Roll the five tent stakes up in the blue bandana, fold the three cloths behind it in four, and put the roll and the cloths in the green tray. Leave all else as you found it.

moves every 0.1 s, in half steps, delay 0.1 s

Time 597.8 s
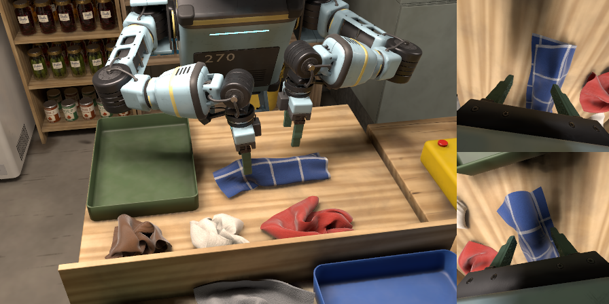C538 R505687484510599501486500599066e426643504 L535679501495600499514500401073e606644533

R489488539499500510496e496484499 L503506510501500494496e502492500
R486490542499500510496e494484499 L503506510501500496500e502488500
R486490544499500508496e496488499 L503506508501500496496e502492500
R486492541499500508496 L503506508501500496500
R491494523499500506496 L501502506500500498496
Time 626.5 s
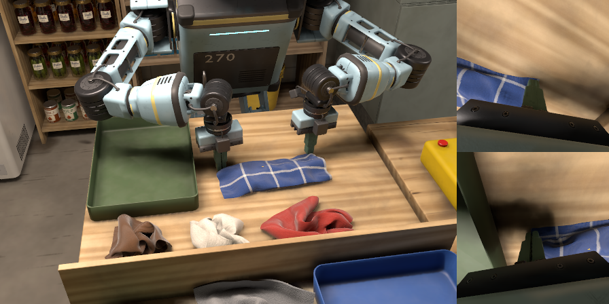C538 R490699491504600501596496528002e413652508 L549697506496600500594504534000e618654544

hold
hold
R500500500
L500500500
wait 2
L500502500500500500511
L498504500500500498521
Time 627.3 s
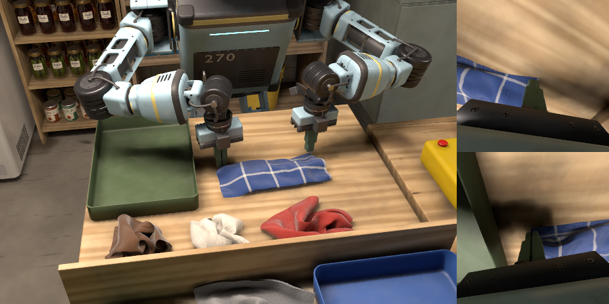C538 R490698492504600501596496528002e413652507 L549696506496600500594504534000e618653544

hold
L498502500500500498519
L498504500501500496500
L498506500
L500506500
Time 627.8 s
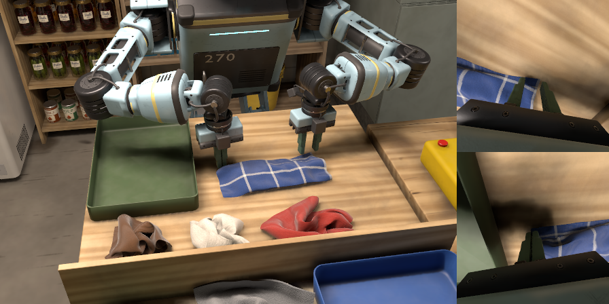C538 R490698492504600501596496528002e413652507 L549697506499600500594501534032e617653543

L500508500
L500510500
L500512500
L500510500
L500510500
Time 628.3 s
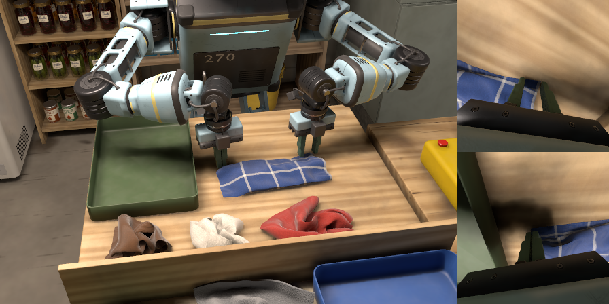C538 R490698492504600501596496528002e413652507 L549700506499600500594501534032e617655543

hold
hold
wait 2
L500502500500500500495
L498502500
hold
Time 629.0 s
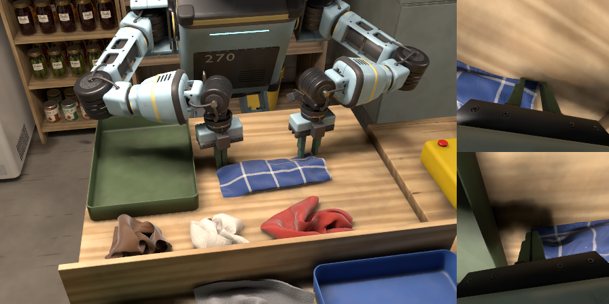C538 R490698492504600501596496528002e413652508 L549700506498600500594502534027e617655543

hold
L500502500500500500496
hold
L498502500500500500496
hold
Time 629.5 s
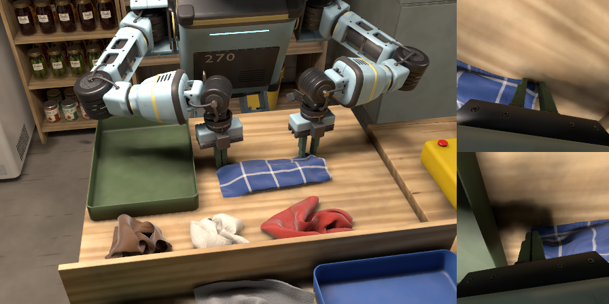C538 R490698492504600501596496528002e413652508 L548700506498600500594502534019e616655543

hold
L498502500500500500496
hold
hold
L500502500502500500496
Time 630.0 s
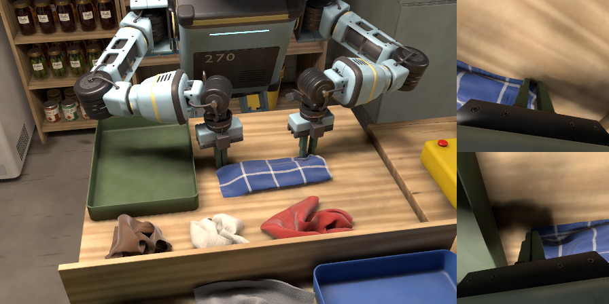C538 R490698492504600501596496528002e413652508 L548700506498600500594502534015e616655543

L498502500
hold
hold
L500502500500500500496
L498502500
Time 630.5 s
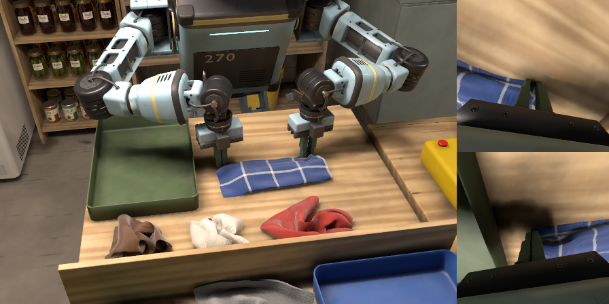C538 R490698492504600501596496528002e413652508 L548700506498600500594502534006e616655543

L498502500500500498495
hold
hold
hold
hold
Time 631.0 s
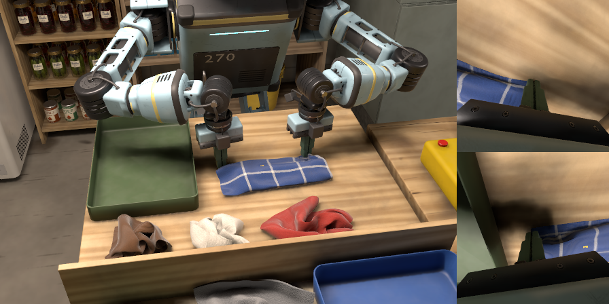C538 R490698492504600501596496528002e413652507 L548700506499600500594501534002e615655542

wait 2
R500494502500502502500 L500492500500504500500
R499488506499502504500 L500482502500506500500e501484496
R499486508497504504500 L498476500500506500500
R497486508499504504500 L500476500500506498500
R497486508499504504500e505484497 L500476502500506498500
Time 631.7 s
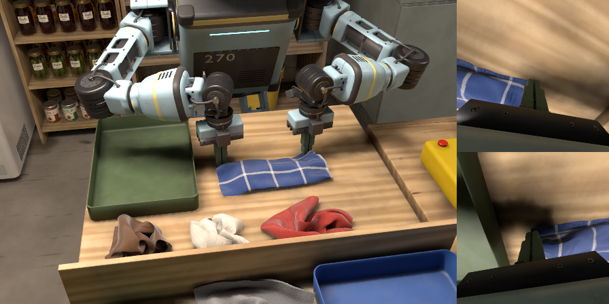C538 R490695493502600500597498526002e414650507 L547696506499600500595501530002e615652541

R499484508499504504500 L500474502500506498500
R499480510500504502500 L500472502500506500500
R499478510500504500500 L500472502500506500500
R497476510500504500500 L500472502500508500500
R496474512500504500500 L499472504500508500500
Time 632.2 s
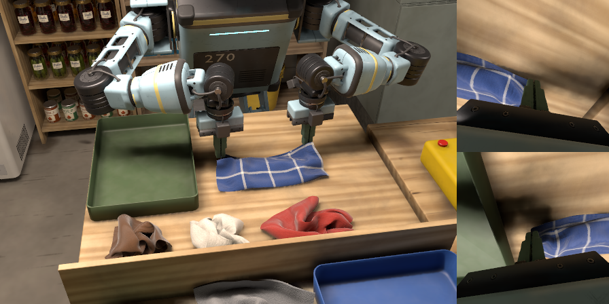C538 R489690496500600500598500522002e414646506 L547689507500600500597500525002e615648540

R498474512500506500500e496480499 L499472504500506500500e503470496
R498474512e496472497 L499472504500506500500e504458499
R496474512502504500500e496470499 L500472502500506500500e502466498
R497476510502506500500e496472499 L500472502500506500500
R499476508 L499472504502506500500
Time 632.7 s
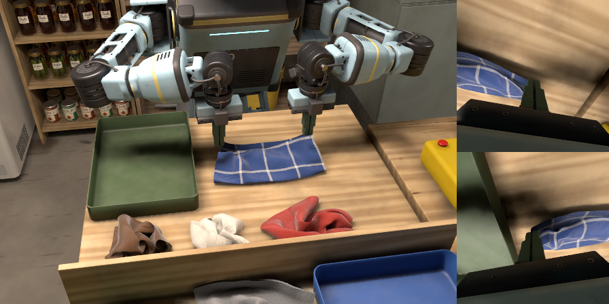C538 R488684498500600500598500519002e413641506 L547682507500600500598500519002e616642540

R499474508500502500500 L499474504
R499472506e500478500 L500474502500502500500e500480500
R499474506500502500500e498470500 L502474502e502474502
R499474506500504500500e498468502 L502474502500502500500e500472500
R499476506e498472502 L500474502500504500500e498470500
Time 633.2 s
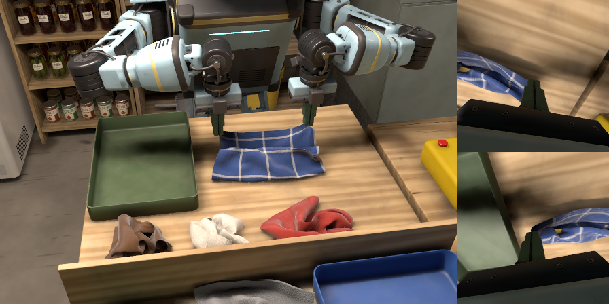C538 R488677500500600500599500516002e413635506 L547675508500600500599500516002e616637540

R499474506500502500500 L499474504
R499476506500502500500 L499476504500502500500
R499486504 L500486502
hold
hold
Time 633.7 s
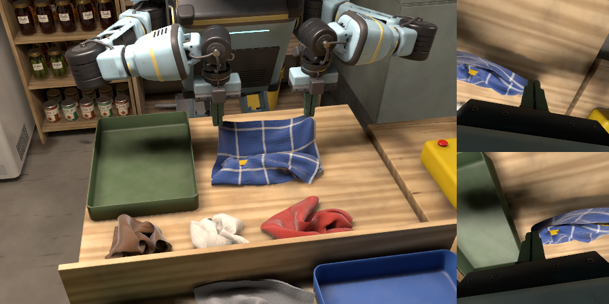C538 R488671502500600501599500514002e413630506 L547669509500600500599500514002e616632540

hold
hold
hold
R500486500 L500488500e500480502
R500474500e499470504 L500474500e501462504
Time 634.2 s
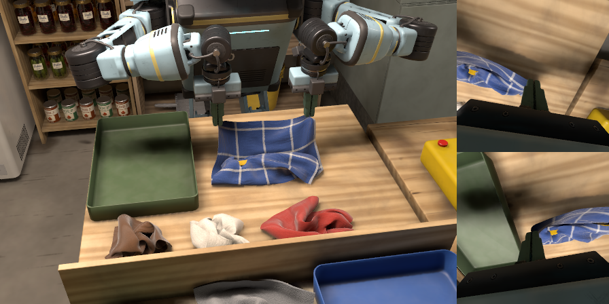C538 R488671502500600501599500514002e413630506 L547669509500600500599500514002e615632540

R500468500e499456506 L500468500e501468504
R500470502e499466506 L500470500e500480502
R500470500 L500470498
R500472500 L500470500
R500470500 L500470500e495470503
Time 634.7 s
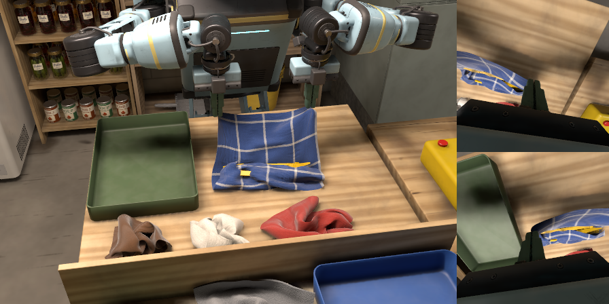C538 R488662502500600501599500514002e413621508 L547660509500600500599500514002e615624540

R500470500e501470506 L500470500e497460508
R500470502e499460510 L500470500e497468506
R500472502e499470508 L500474500
R500482500 L500482500
hold
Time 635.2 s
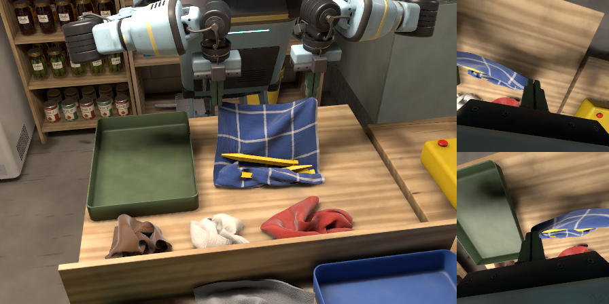C538 R488655502500600500599500514002e413615509 L547653509500600500599500514002e614617541

R500498500
hold
hold
hold
hold
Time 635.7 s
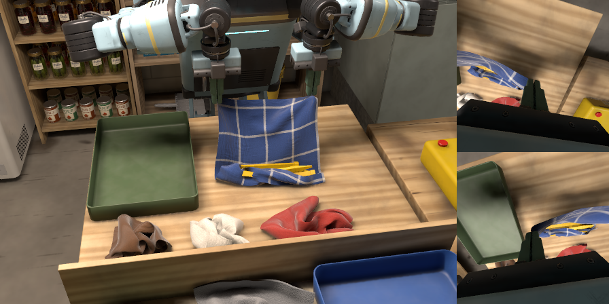C538 R488654502500600501599500514002e413614509 L547652509500600500599500514002e614617541

hold
hold
hold
R498506514 L498506514
R496510528 L496510528
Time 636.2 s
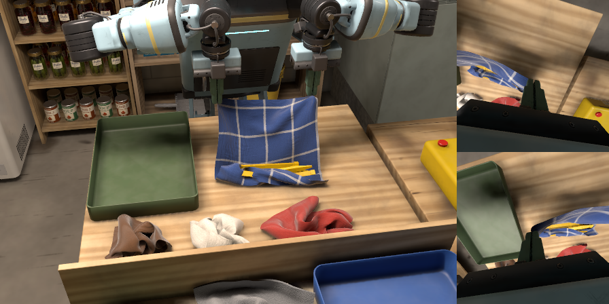C538 R488654502500600501599500514002e413614509 L547653509500600500599500514002e614617541

R493512533 L495512536
R493514533 L497514536
R495520534502500500500 L497520534504500501500
R498526532506500501500 L496524532506500501500
R496530532508500501500 L496528532508500501500
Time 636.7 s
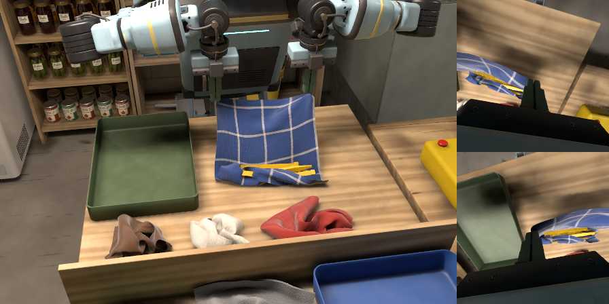C538 R487659511500600501599500514002e411617509 L546657518500600502599500514002e617619543

R496530532508500501500 L495530534508500501500
R496530532508502501500 L495530534508502501500
R496534532508502501500 L496532532508500501500
R496536532508500501500e496514497 L496536532508500501500e505510505
R496538530508500501500e498514498 L496538532508500501500e504516503
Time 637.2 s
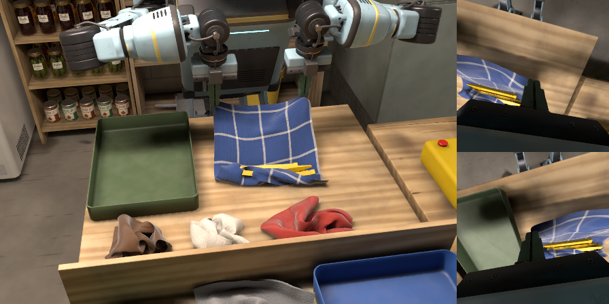C538 R485668520499600509599500513002e410621509 L544666527499600509599500514002e618624544

R496540530508500501500 L496538532508500501500e502518500
R496542530508500501500 L496542530508500501500
R496542528508500501500 L496542530508500501500
R496540526508500501500 L496540528508500501500
R497540524508500501500 L497538524508500501500
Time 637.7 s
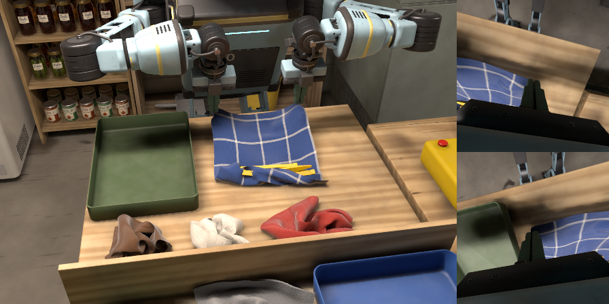C538 R484678527498599515599500513002e410626508 L543676535498599515599500514002e619628544

R497540522506500501500 L497538522506500501500
R497538520506500501500 L497538520506500501500
R497538520506500501500 L498538518506500501500
R498538518506500501500 L498536518506500501500
R498536516506500501500 L498536518506500501500
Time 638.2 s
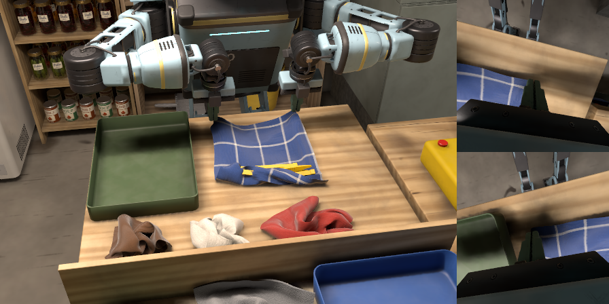C538 R483689534497597522599500514002e410635507 L543687541497597522599500514002e620636543

R498534514504500501500 L498532516
R498530512502500500500e500512500 L498530514504500501500
R498530512502500500500 L498530512
R498526512502500500500 L499528510
R497516508 L499516508
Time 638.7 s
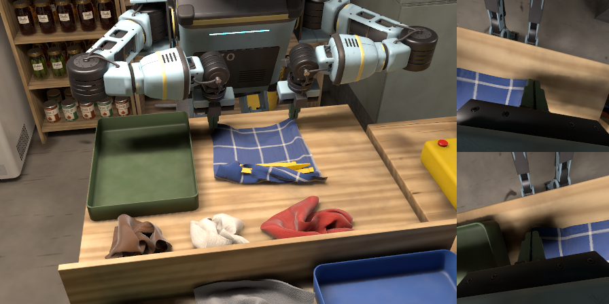C538 R483697537497597525599500514002e410639507 L542695544497597526599500514002e620641544

hold
R500500500
hold
R500500500500500500510 L500500500502500500510
R498500500 L502500500
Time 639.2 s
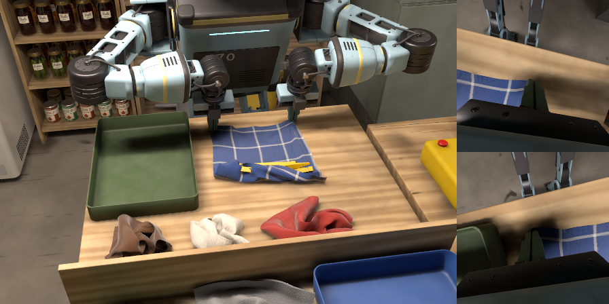C538 R483699538496597526599500514007e410641507 L542698545497597526599500514002e620642544

R494500499500500500517 L506500501500500500522
R492500499 L508500501
R494500499 L506500501
R496500497 L504500501
hold
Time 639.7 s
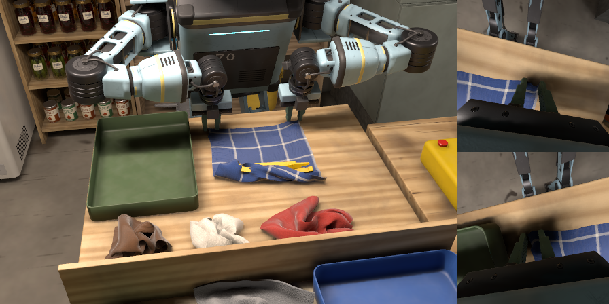C538 R481699538496597526599500514024e408641508 L543698546497597526599500514024e621642545

R500500500
hold
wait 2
R500488498 L502486498
R501474496 L505474497
R501468496 L505470497
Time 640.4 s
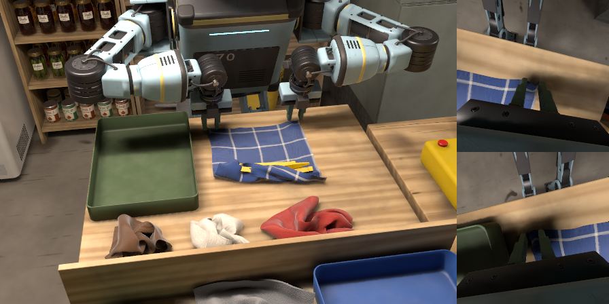C538 R481697537496597526599500514024e408639508 L544695545497597526599500514024e622641545

R501470496 L503470496
R501470494 L503470492
R502472488500498500500 L504474486500504500500
R505476477496486497500 L503476476496516501500e497478495
R509480467493472495500 L503480466492528503500
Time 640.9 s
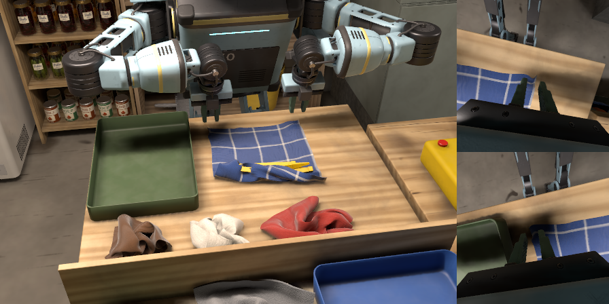C538 R482690535496597525599500516024e408635508 L545688543497597525599500511024e622637546

R510482459491466495500 L502482456490532503500
R510482455491466495500 L501484452488534502500
R511482453491466495500 L501484452488534502500
R511482451491466495500e508482499 L499484451487534504500
R513482453489466494500 L501484452487534504500
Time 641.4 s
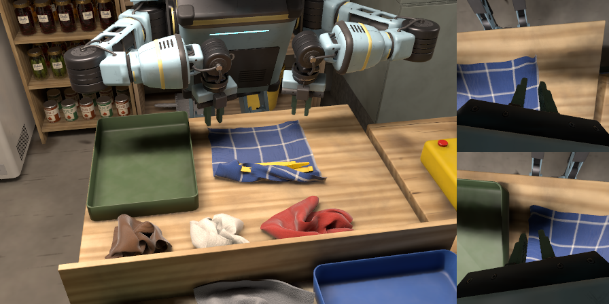C538 R485684522496599514587497548024e411631507 L545682530501599514597503477024e619633543

R513482453489466494500 L501484452488534502500
R513484453491466495500 L499484449490534503500
R513482453491466495500 L499482449490534503500
R513484453489466494500 L501484452488534502500
R512486455491466495500 L500486454487534504500
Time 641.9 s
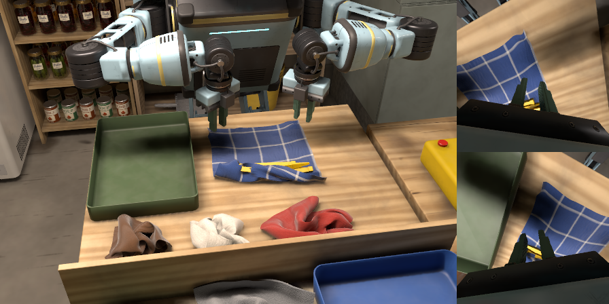C538 R488680510498600504570498572024e412629507 L545678517501600505586501450024e617632541

R512490459494466497500 L498492455492534503500
R513496461498466500503 L498496459498534502503
R513500461500466500500 L499498462500536500500
R513500463500464500500 L501500462500536500500
R513498465500464500500 L499500462500534500500
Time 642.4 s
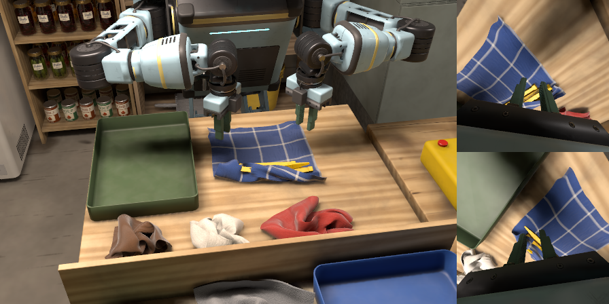C538 R492678498500600500540500592027e416630506 L545676505500600500563500422027e614632538

R513500463500466500500 L499500462500534500500
R513500463500466500500 L499502462498534500500
R513500463500466500503 L499502462498534500503e484496488
R511500463500466500500e519494497 L499500462500534500500e484494488
R511500465500466500500 L499498462500534500500
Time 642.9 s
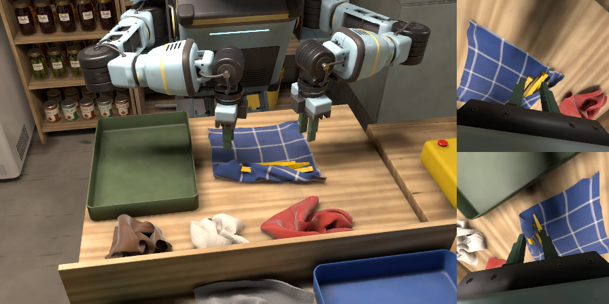C538 R495679488500600500508500600030e421630504 L545677494501600500535500406030e609632535

R513498463500466500500 L499498462500534502500
R513502467500468500500 L499502465500532502500
R509500479500480500500 L499502478498520500500
hold
hold
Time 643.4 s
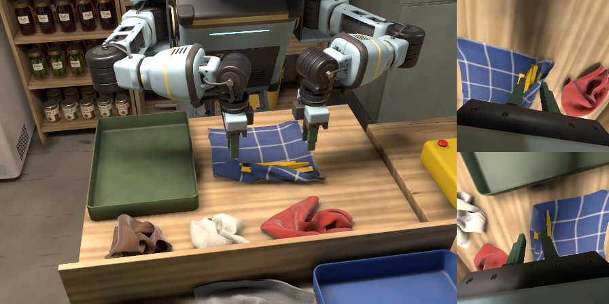C538 R498678481500600500486500599030e425630504 L545677487500600500514500401030e606632533

L500498500500500500500
hold
hold
L510516487
L518532472
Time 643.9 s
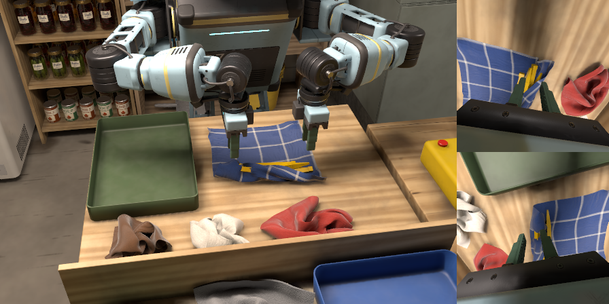C538 R498678482500600500487500599030e425630504 L545676487500600500513500401030e606632533

L523540467
L521540467
L518538470
L516536474
L513532482
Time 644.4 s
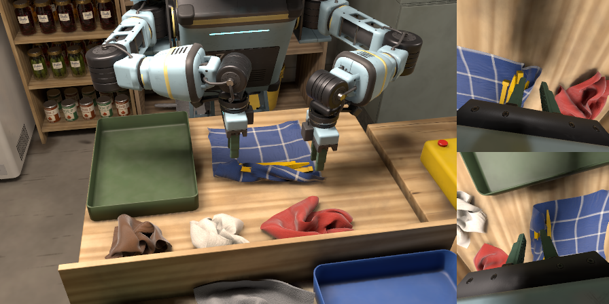C538 R498678482500600500487500599030e425630504 L551688478500600500513500401030e605638532

L507528491
L503526496e500508500
L500522498e500504500
L500522500e500506500
L500522500
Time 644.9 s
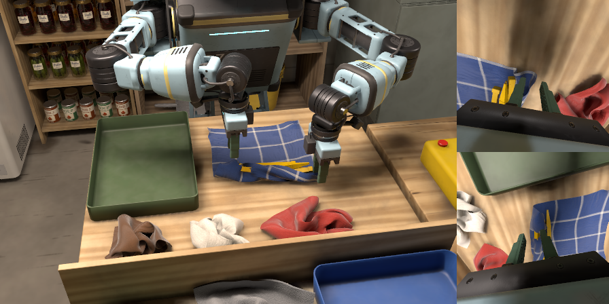C538 R498678482500600500487500599030e425630504 L552695476500600500513500401030e605641532

L500524500
L500522502
L500514502
hold
hold
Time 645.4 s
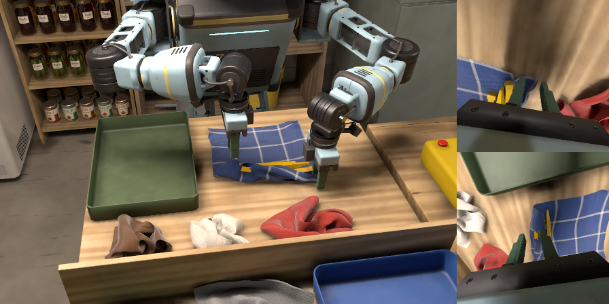C538 R498678482500600500487500599030e425630504 L552699476500600500513500401030e605643532

hold
hold
L500500500500500500470
hold
hold
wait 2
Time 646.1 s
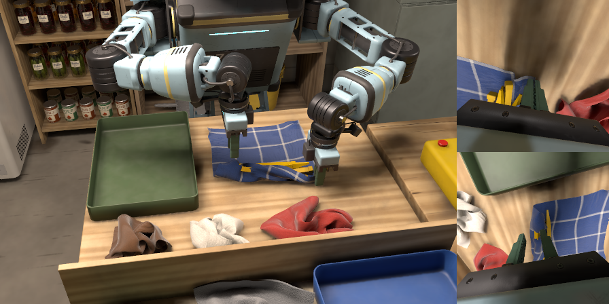C538 R498678482500600500487500599030e425630504 L552699476500600500513500401002e605643532

hold
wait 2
R497498495500500500504 L503494494
R493496493500500500507 L503488490
R491496491 L501484490
R491496491500500500503 L501484490
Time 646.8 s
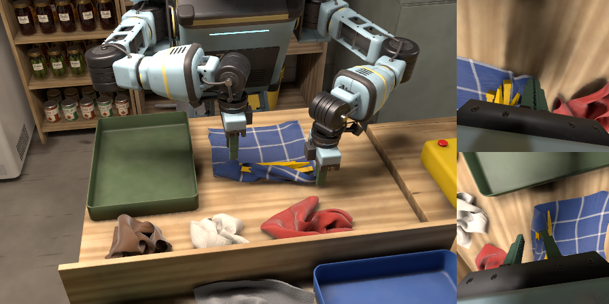C538 R497678481500600500487500599037e424630504 L552697475500600500514500401002e604642532

R491496491 L503484490
R491496491500500500504 L503486490
R491496491 L501486490
R491496491500500500503 L502484488
R491496493 L502482488
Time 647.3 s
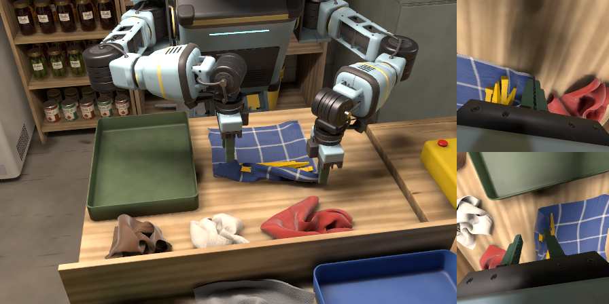C538 R494677478500600500487500599047e423630504 L553693472500600500513500401002e603640531

R491496493500500500503 L504482488
R491496491 L504482488
R493496491 L501482490
L501482490
R498500500 L501482490
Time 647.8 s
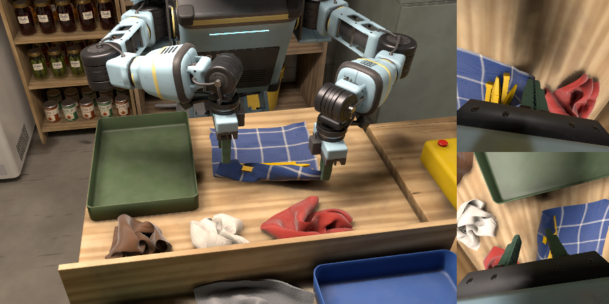C538 R492676476500600500487500599050e422629504 L554688469500600500513500401002e601638530

L501488492
hold
hold
hold
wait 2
R498516512 L498506502
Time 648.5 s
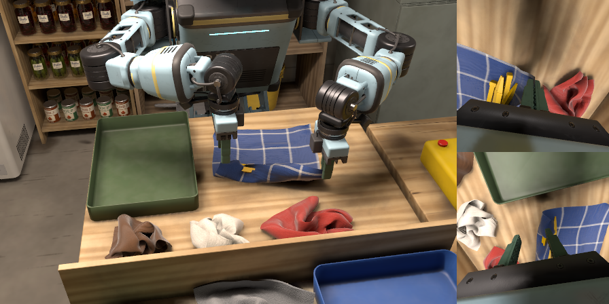C538 R492676476500600500487500599050e421630504 L554686468500600500513500401002e600637529

R494532525500500500496 L497514506
R492540529 L497516506
R492538529e481514503 L497514506
R494538527 L497516506
R495534523 L499516506
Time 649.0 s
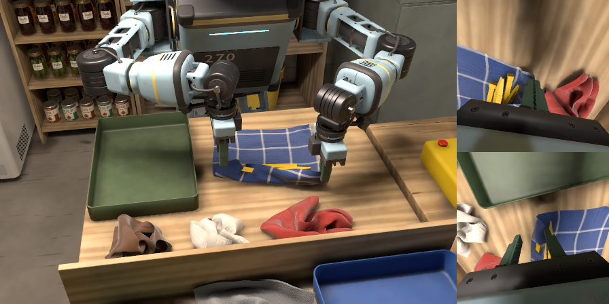C538 R491684483500600500487500599046e417634505 L553690470500600500514500401002e601639530

R498530518
R499526510 L500502502
R499524504
R500524500
R500524498
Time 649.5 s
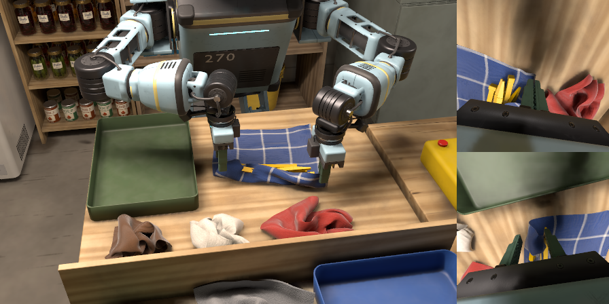C538 R490692486500600500487500599046e416638505 L553691470500600500513500401002e601640530

R500522500
R500522500
R500520500
R500512500
hold
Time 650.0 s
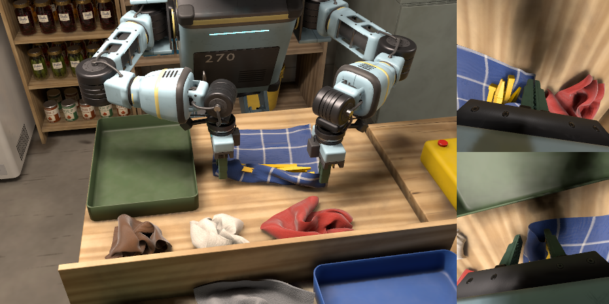C538 R490698486500600500487500599046e416641505 L553691470500600500514500401002e601640530

hold
R500500500498500500460
R500500500498500500460
R500500500500500500460
hold
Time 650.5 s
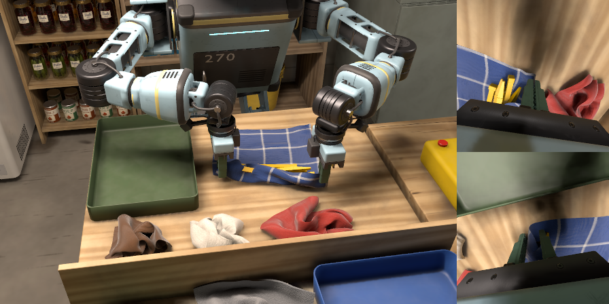C538 R490698486500600500487500599012e416641505 L553691470500600500514500401002e601640530

hold
hold
hold
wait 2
R501494496
R499488492
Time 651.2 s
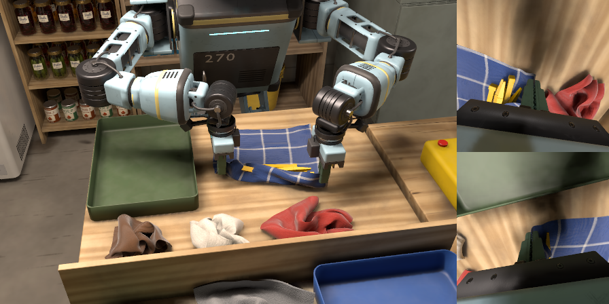C538 R490698486500600500487500599002e416641505 L553691470500600500513500401002e601640530

R499484490
R499484492
R499486492
R499488490
R502492488 L500502500
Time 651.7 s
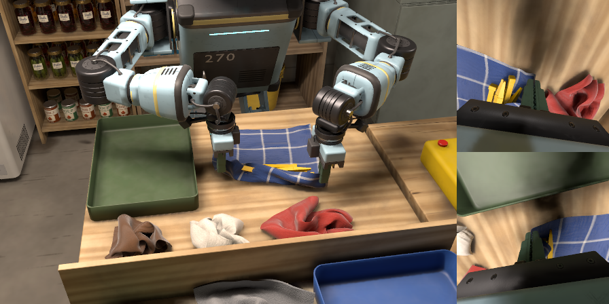C538 R490694483500600500486500599002e416639505 L553691470500600500513500401002e601640530

R502494486e504490499
R502494486 L500502500e500494500
R500496484 L500502500
R500498484 L500502500
R500498484 L500504502
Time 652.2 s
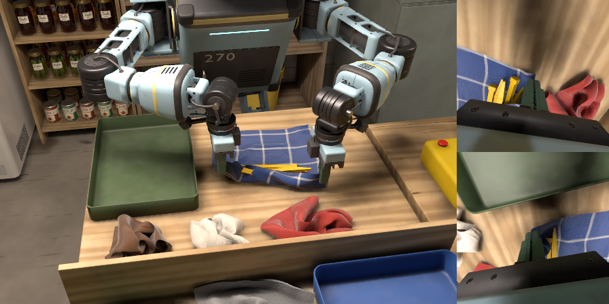C538 R490693479500600500487500599002e418637505 L553692470500600500514500401002e601639530

R502496484 L500502502
R502496484
R502496484 L500502500
R502496486 L500502500
R501498492
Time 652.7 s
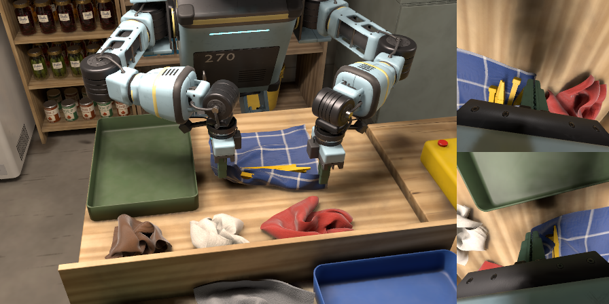C538 R491692475500600500487500599002e419637504 L553692470500600500514500401002e602640530

hold
hold
hold
R498498500 L499490504
R498494500 L499480506
